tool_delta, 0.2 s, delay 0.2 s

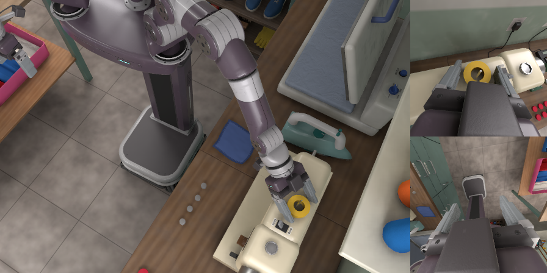R -525 802 598, 0 100 0, -89 0 46, 94. L 257 920 224, 46 64 -62, -80 0 -60, 76. Camera 2099, 0 91 42, 100 0 0

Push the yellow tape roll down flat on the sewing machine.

R500500500 L502499496500500500499
